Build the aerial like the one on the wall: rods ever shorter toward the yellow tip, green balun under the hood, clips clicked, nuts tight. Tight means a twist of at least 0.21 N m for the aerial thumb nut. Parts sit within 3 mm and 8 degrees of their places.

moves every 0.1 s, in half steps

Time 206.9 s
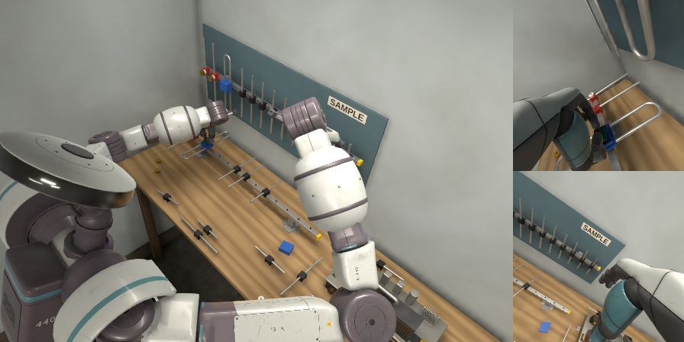C543 R550678445500600500572500569119t521486652i530630654m506630655e565691340 L451774590499600501571501429001t524458633i528429635m509445579e369730516

L502506499505490502500
L502506499503492503500
L502506499
L502508499
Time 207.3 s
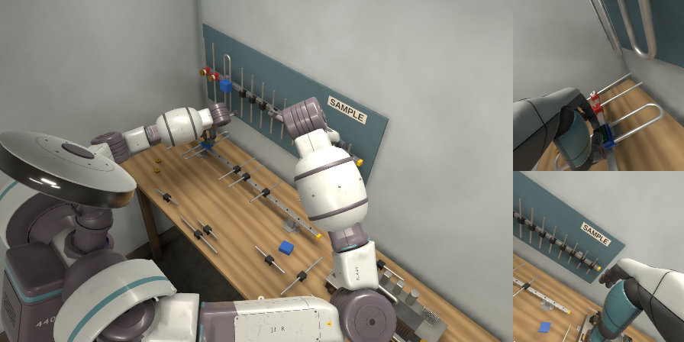C543 R550678445500600500572500569119t521486652i530630654m506630655e565691340 L451775590498600503574504433001t524458633i528429635m509445579e371731516

L500512500
L500512500
L500512500
L500512500
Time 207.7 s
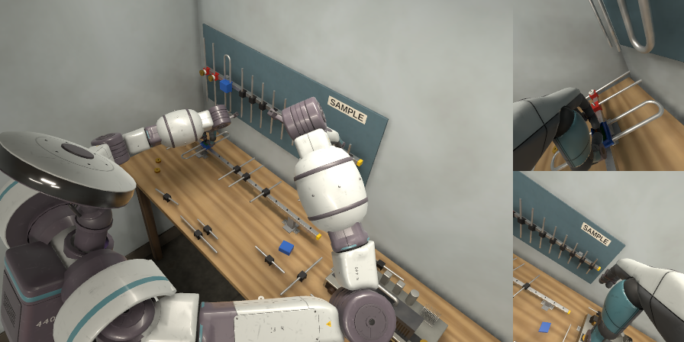C543 R550678445500600500572500569119t521486652i530630654m506630655e565691340 L451778590498600503574504433001t524458633i528429635m509445579e371732516

L500512500
L500500500
hold
hold
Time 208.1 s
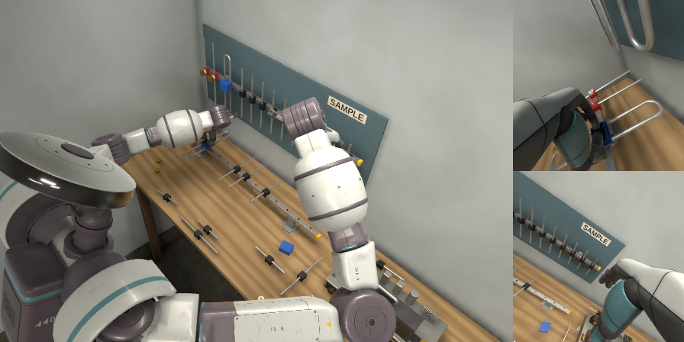C543 R550678445500600500572500569119t521486652i530630654m506630655e565691340 L451778590498600503574504433001t524458633i528429635m509445579e371732515

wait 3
L500502500
L500504500t500498499i500502499
L499502498t500501500i500499500
L499494498
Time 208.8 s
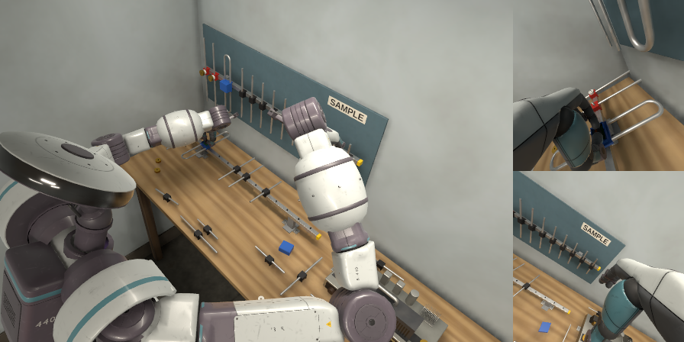C543 R550678445500600500572500569119t521486652i530630654m506630655e565691340 L451778590498600503574504433001t524458633i527428635m509445579e371732515

L497470499t500501500i500499500
L489446500t500501500i500499500
L452450494t500504500i499495500m500501505
L409470486499502498500t500507500i499492500m500501508e404480499
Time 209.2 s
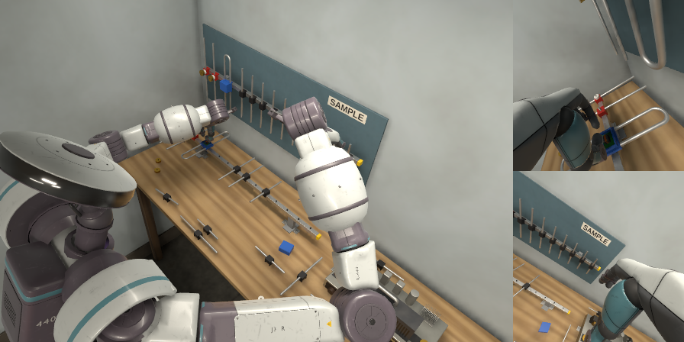C543 R550678445500600500572500569119t521486652i530630654m506630655e565691340 L448770589497600503574504433004t524460633i527426635m509445580e367730516

L382488482497504499500t500509501i498490500m500501509e375478492
L374496484497504499500t500509502i498491500m500500508e370472485
L373502482497504499500t500505500i499494500e370466479
L376502483497504499500m500499503e371456472
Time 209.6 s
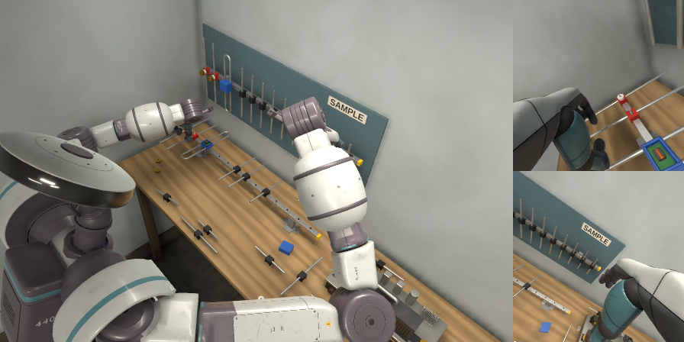C543 R549677445500600500572500569119t521486652i530630654m506630655e565691341 L422769585499600502572503431020t524470634i525414635m509446591e340724513

L379512481497504499500m500500502e378448469
L385530483497504499500e388442467
L402562485497504499500m500500501
L429584491497504499500
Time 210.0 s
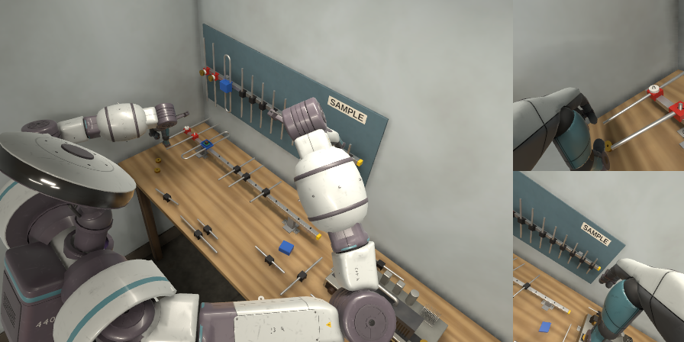C543 R550677445500600500572500569119t521486652i530630654m506630655e565691340 L398776582499600501570501429020t524470633i525413635m509446593e316713507

L459594496
L482588499498502501500
L496574500
L497556499500502500500
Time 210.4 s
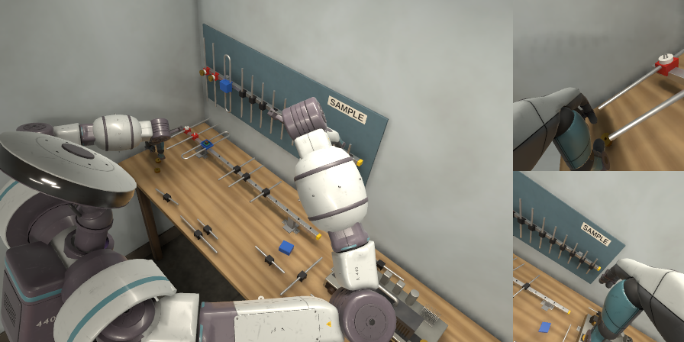C543 R550678445500600500572500569119t521486652i530630654m506630655e565691340 L392794581499600500569500427021t524470633i525413635m509446593e313716504

L499530498
L499512498
hold
hold
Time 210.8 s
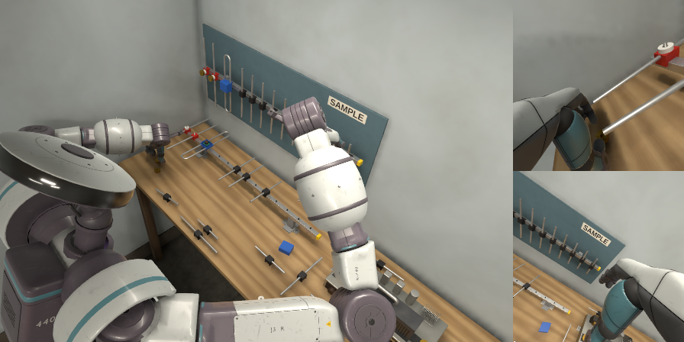C543 R550677445500600500572500569119t521486652i530630654m506630655e565691341 L392798581499600500568500427021t524470633i525413635m509446593e314717504

L503514501t500499500i500502500
L504528500t500496500i500505500
L502534499
L500526500500498500500t500496500i501505500
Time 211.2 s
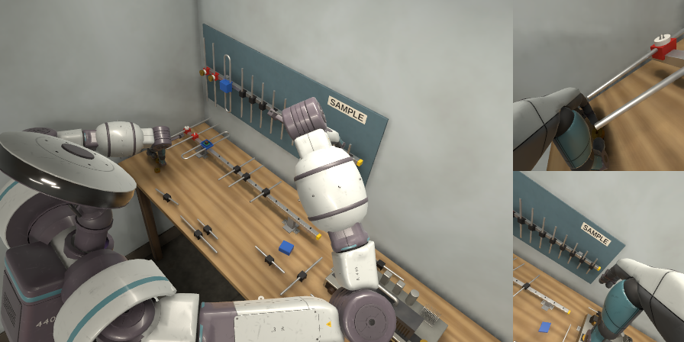C543 R550678445500600500572500569119t521486652i530630654m506630655e565691340 L393803581499600500568500427016t524468633i526417635m509446593e315720504

Li501505500
L500504500i501505500
Lt500502500i499500500
Lt500499499i500501499m500500498
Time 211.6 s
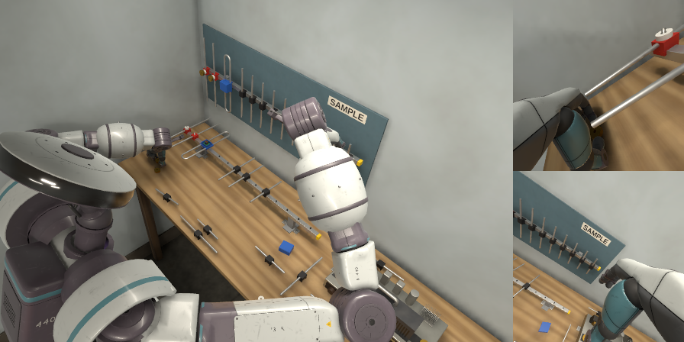C543 R550677445500600500572500569119t521486652i530630654m506630655e565691341 L392804581500600500569500428013t524467633i526421635m509446593e315721504

Lt501496498i501503498m500501496
Lt501494498i501505498
L500496500m500500496
L500492500t500495499i501507498m500500496
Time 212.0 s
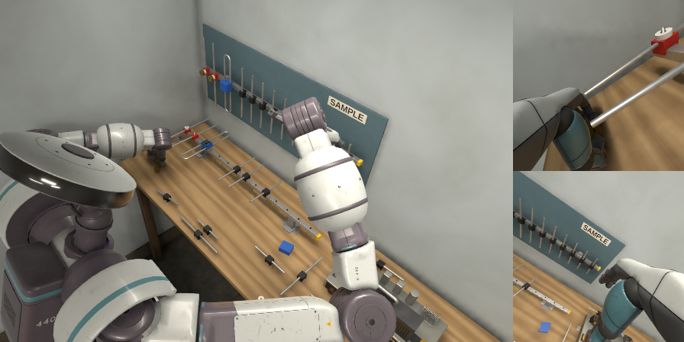C543 R550678445500600500572500569119t521486652i530630654m506630655e565691341 L393804581499600500569500427010t525464632i526422634m509446589e315721504

L500478500m500500496
L500464500500502500500t500494498m500500496e493476503
L500440500500506500500m500500496e486462504
L501420502500512500500e478454500
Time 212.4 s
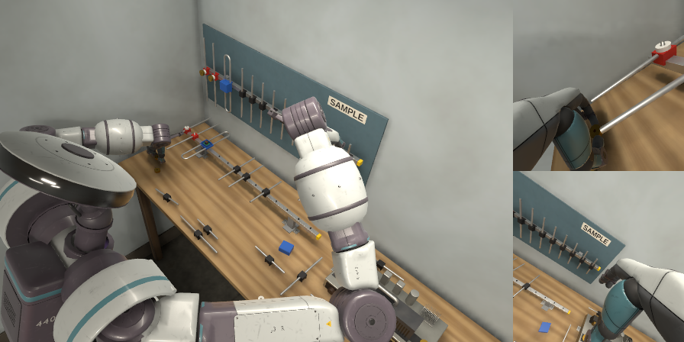C543 R550677445500600500572500569119t521486652i530630654m506630655e565691340 L393797581499600500567501426010t524464633i527422635m509446583e314716504

L503400507498518501500m500500497e476448499
L508394518498522501500
L526416547500526500500m500499498
L548448573499528498500
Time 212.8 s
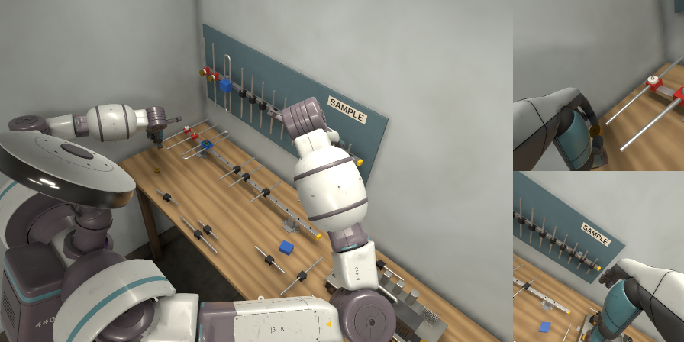C543 R550677445500600500572500569119t521486652i530630654m506630655e565691340 L394778584499600500557501418010t524464633i527422635m509446580e311708505

L565472588499530498500m500498498
L574484593500530500500
L577490589502528499500e582540531
L577490585502524499500e586532529
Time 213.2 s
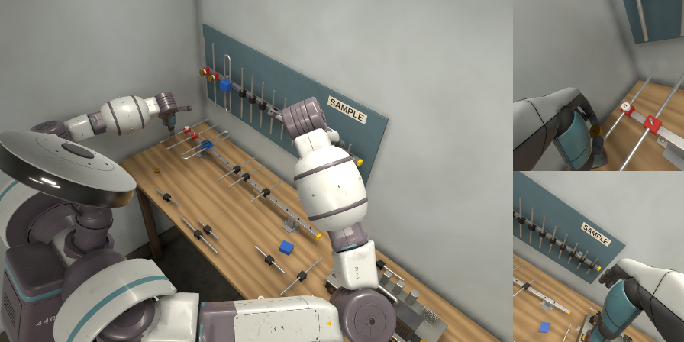C543 R550678445500600499572500569119t521486652i530630654m506630655e565691341 L410772604499600499536499407011t524464633i527422635m509444578e326717510

L569494575504520498500e580526525
L559502564504516498500
L539518546504512500500
L522528527
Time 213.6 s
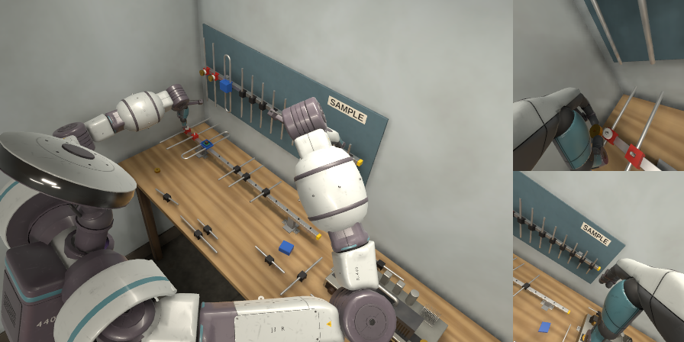C543 R550678445500600500572500569119t521486652i530630654m506630655e565691341 L422772618499600499524500403011t524464633i527422635m509444578e341722515

L509524511502502499500
hold
hold
L499502498502500499500
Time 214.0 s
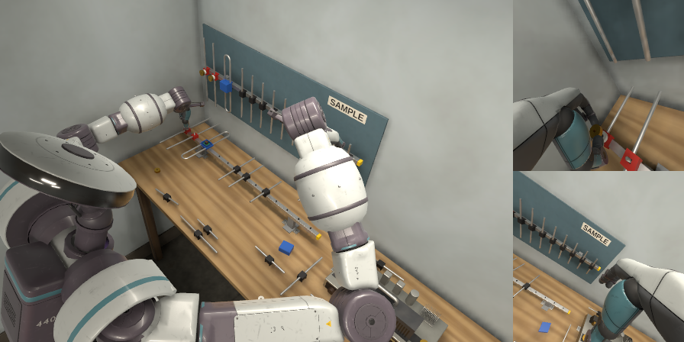C543 R550677445500600500572500569119t521486652i530630654m506630655e565691341 L423775619499600500523500403011t524464633i527422635m509444578e343723515

hold
hold
L502504499503500503500
L503508497505500507500
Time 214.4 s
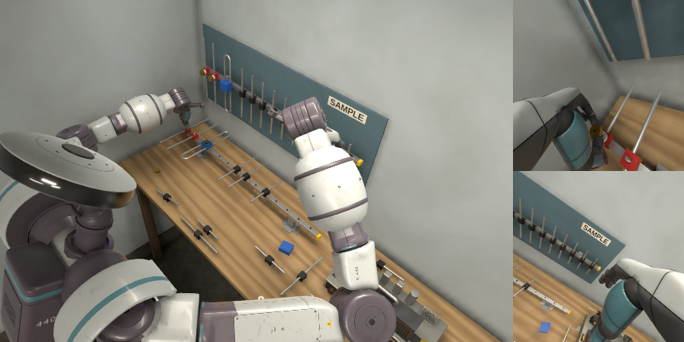C543 R550678445500600500572500569119t521486652i530630654m506630655e565691341 L423775619499600501523502403011t524464633i527422635m509444578e343723515

L503508497504500505500
L500506500
L498508501
L500512500
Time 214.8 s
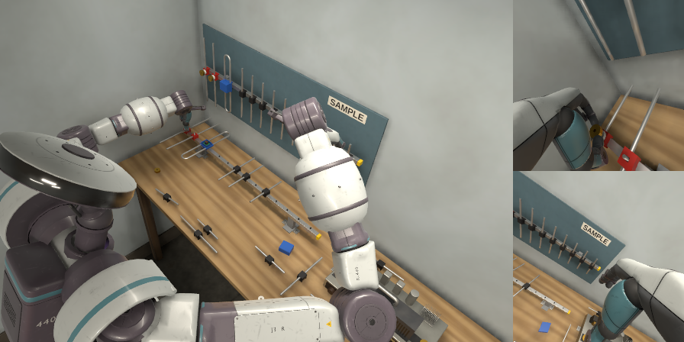C543 R550678445500600500572500569119t521486652i530630654m506630655e565691341 L423777619497600503523504403011t524464633i527422635m509444578e343724514

L500512500
L500510500
L500500500t502495499
hold
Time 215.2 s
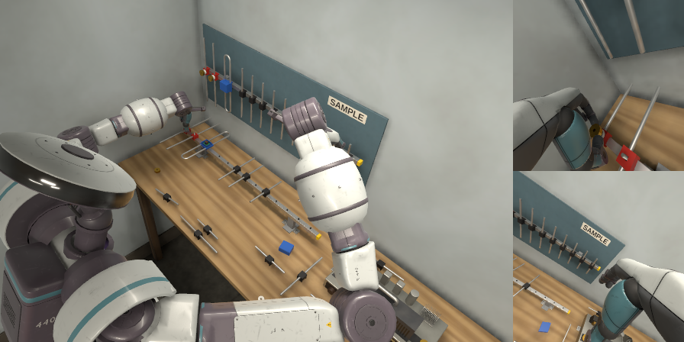C543 R550678445500600500572500569119t521486652i530630654m506630655e565691340 L423778619497600503523504403011t524464632i527422635m509444578e343725514

hold
hold
hold
hold
L500502504497500497500t500497499i500504498
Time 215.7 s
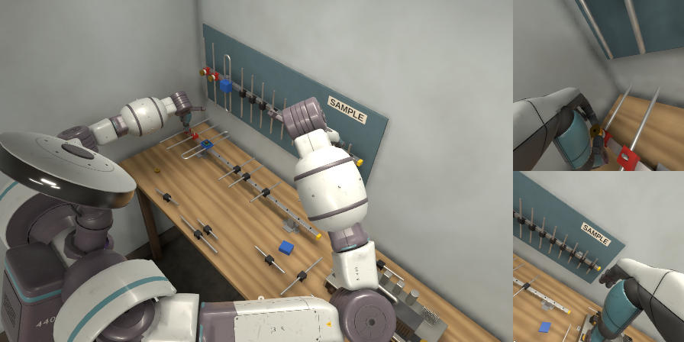C543 R550678445500600500572500569119t521486652i530630654m506630655e565691341 L423778619497600503523504403011t525464633i527422635m509444578e343725514

L499502507495500493500t500499500i500501500
L498502510496500495500t500501500i500499500
L495502513
L488502514t500500499i500498500
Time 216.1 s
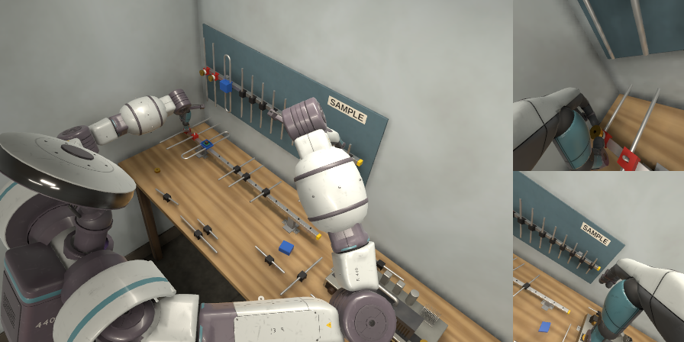C543 R550677444500600500572500569119t521486652i530630654m506630655e565691340 L423778620500600501523501403014t524467634i526421635m509444578e344724514

L482504514t500500499i500498500
L474504522t500501498i500497500
L468504527
L464504517
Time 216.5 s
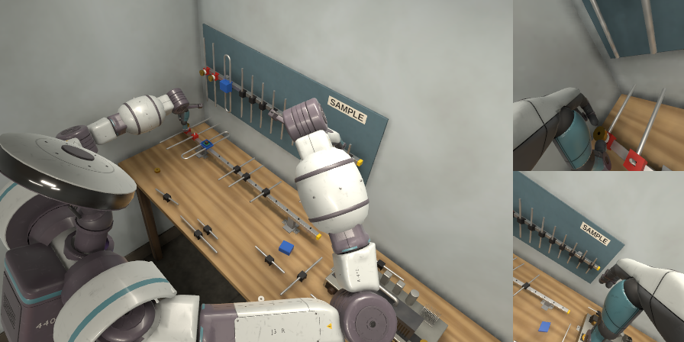C543 R550677444500600500572500569119t521486652i530630654m506630655e565691340 L420778621499600501522501403021t525473635i526418635m509444578e342724514

L471504499t500495496
L500502463
L523500441t500499500i499498500m500501504
L530496463m500502509
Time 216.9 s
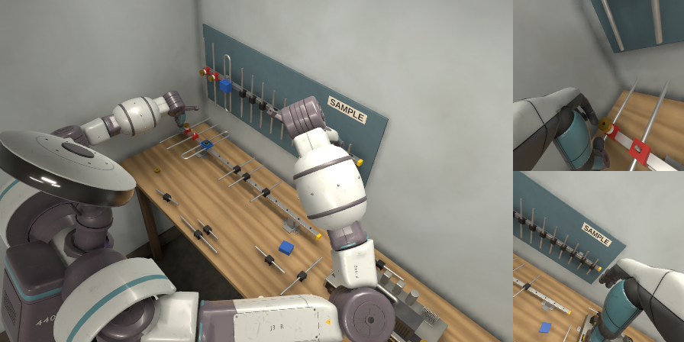C543 R549678446500600499572500569119t521486652i530630654m506630655e565691341 L418779616500600501523501403017t525468631i526417635m509444579e336723513

L529498503t500500502m500502509
L532502519m500500507
L537504510m500500504
L536502493i501503499e525500507
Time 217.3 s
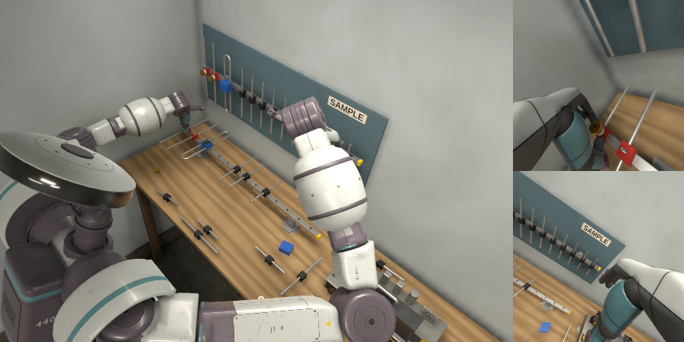C543 R550678445500600499572500569119t521486652i530630654m506630655e565691341 L424778617500600500523500403018t525468633i525413636m509446589e343726514

L532498484i501504499m500500501
L527496493i501506499
L520500511
L499500544i500504499
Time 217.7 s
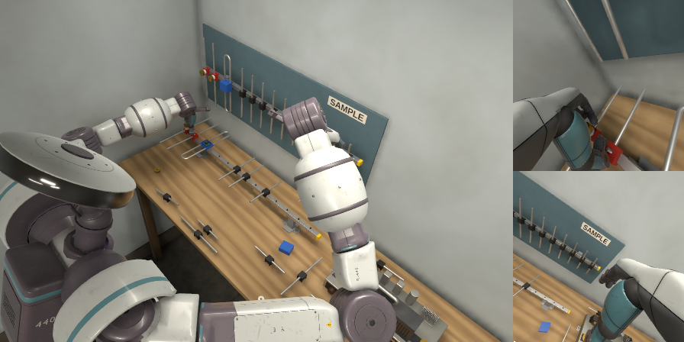C543 R550677444500600500572500569119t521486652i530630654m506630655e565691340 L430778616500600500523500403016t525468633i526417635m509446590e347726515

L479504563i500499500m500500501
L471502534m500500502
L472500495
L468498481t499500500
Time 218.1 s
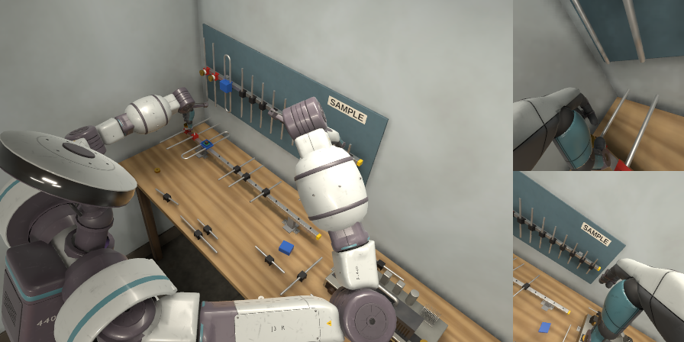C543 R550678445500600499572500569119t521486652i530630654m506630655e565691340 L427779623500600500523500403016t526468633i526417635m509446592e348725515

L461498490t497500500
L460498508t495499499
L460500519t494497498
L462502514
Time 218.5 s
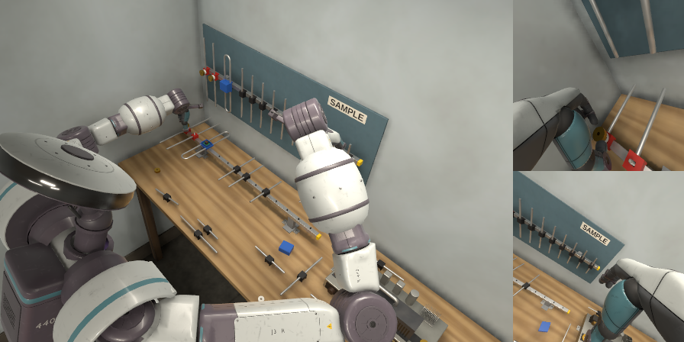C543 R550677444500600500572500569119t521486652i530630654m506630655e565691340 L420778621499600501522501403021t524473636i526417635m509446592e343725514

L471502499t497493496
L500504463t500495497e467490494
L522500439t502500500
L529496462
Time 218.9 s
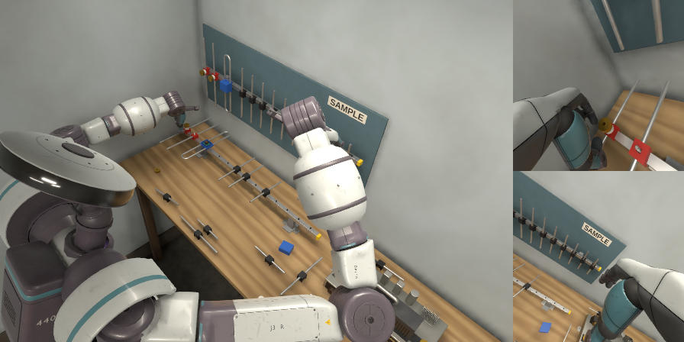C543 R549678446500600499572500569119t521486652i530630654m506630655e565691341 L418779616500600501523501403014t522466632i526416635m509446592e336723513

L529496503m500500501
L532502519t501501501
L538502512i500502499
L537502495
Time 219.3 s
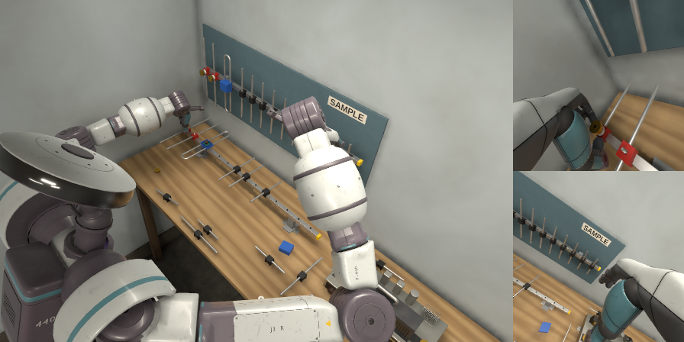C543 R549678445500600499572500569119t521486652i530630654m506630655e565691341 L424778617500600500523500403018t524468633i525413636m509446593e342725514

L534498483i500503499
L528498490i500505499
L520500511i501506499
L497500545
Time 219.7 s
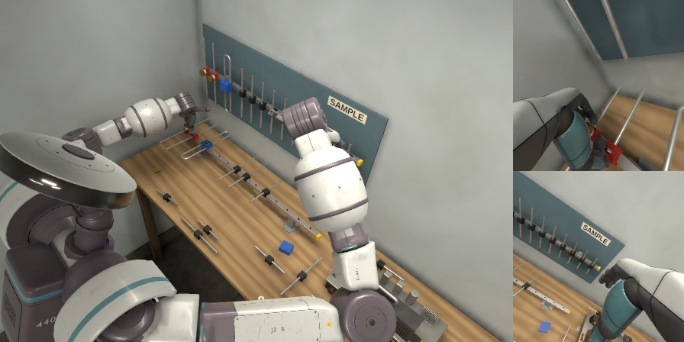C543 R550677445500600500572500569119t521486652i530630654m506630655e565691341 L430778616500600500523500403016t524468633i526417635m509446593e347726515

L478502561i500499500
L471502534
L472500495
L466498482e458488494
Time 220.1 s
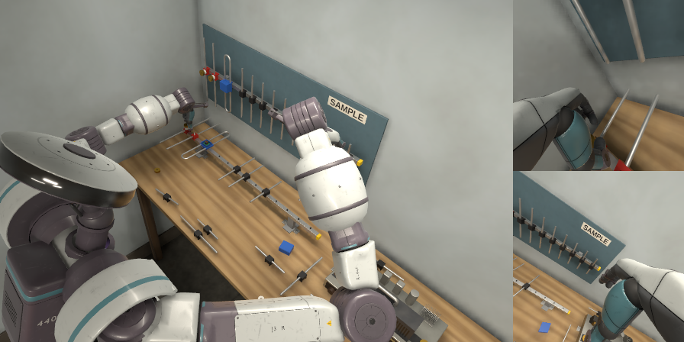C543 R550678445500600499572500569119t521486652i530630654m506630655e565691341 L426779623500600500523500403017t527468634i526416635m509446593e348726515

L461498490
L460500508t496499499
L461504521t495497498
L471502523t494495497
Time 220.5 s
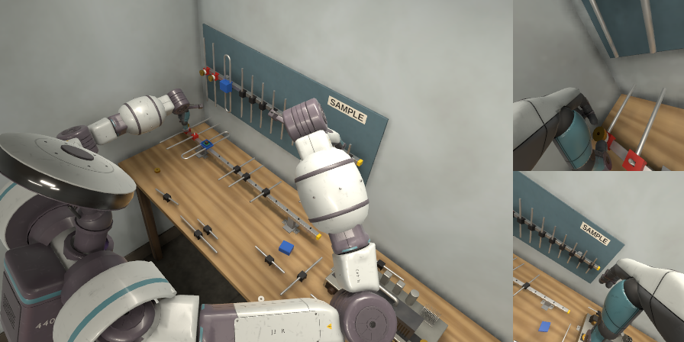C543 R550677444500600500572500569119t521486652i530630654m506630655e565691340 L420778621499600501523501403022t525473636i526416635m509446593e343724514

Lt497492495
hold
Lt502495498
L503496497t503497499
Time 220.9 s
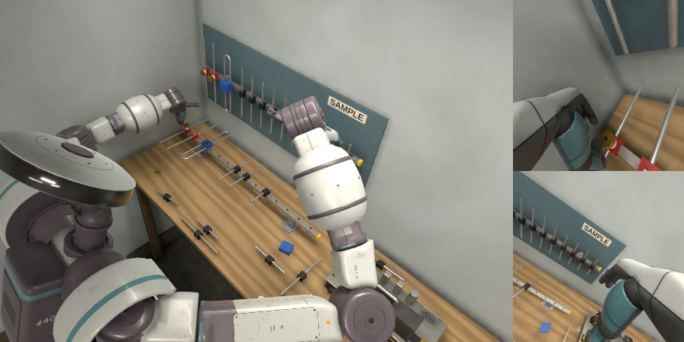C543 R549678446500600499572500569119t521486652i530630654m506630655e565691341 L417779624500600500523500403015t520466632i526416635m509446593e342724514

L495496489t504498500
L491498480t505499500
L503498455t504501501
L520500439t502502501
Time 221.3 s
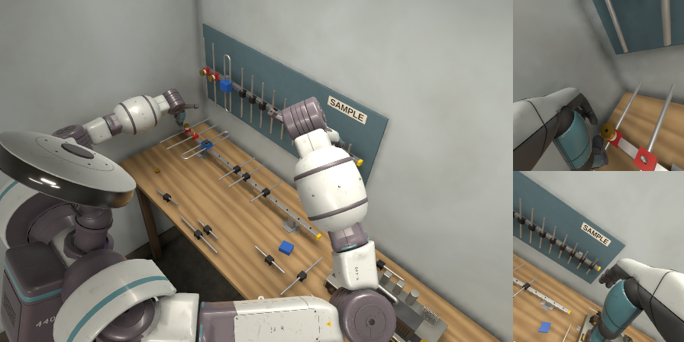C543 R550678445500600500572500569119t521486652i530630654m506630655e565691340 L417779619500600501523501403013t525464632i526416635m509446593e338723513

L527500467t500503501
L528500505
L531502517t499502501
L538502508
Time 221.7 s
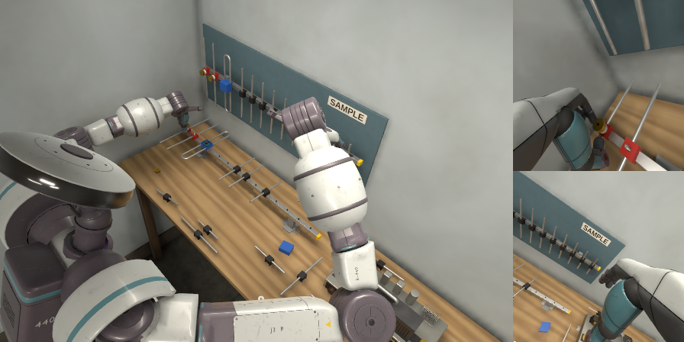C543 R550677445500600500572500569119t521486652i530630654m506630655e565691341 L422778616500600501523501403017t525467633i525414636m509446593e341725513

L538502493
L532500484i501504499
L527500493
L520500511i501506499e525498507
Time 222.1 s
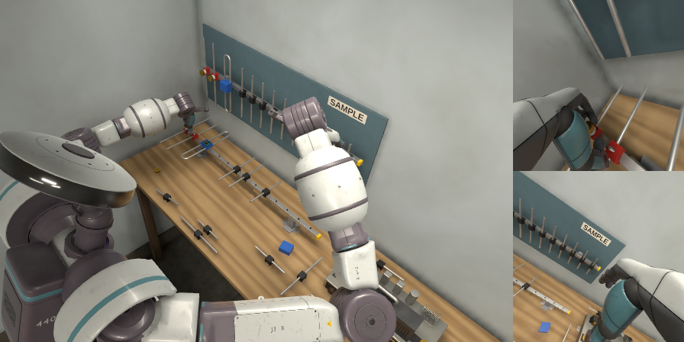C543 R550678445500600499572500569119t521486652i530630654m506630655e565691340 L429779615500600500523500403018t524468633i526415635m509446593e346727514

L499500544
L480500561i499500500
L471502534i499498500
L470500495
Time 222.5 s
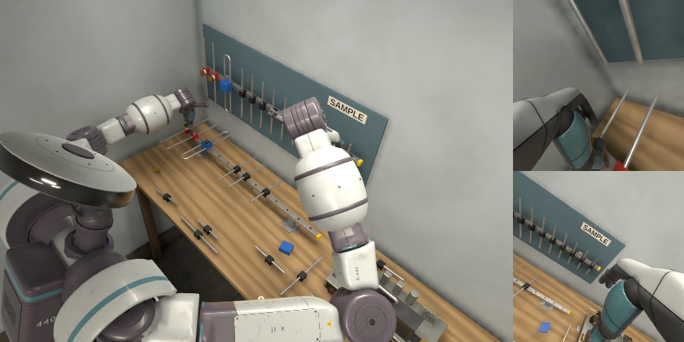C543 R550678445500600500572500569119t521486652i530630654m506630655e565691340 L427779624500600500523500403017t525468634i526417635m509446593e350725516

L466500482
L461500490
L460500508t496498499
L460502519t495497498
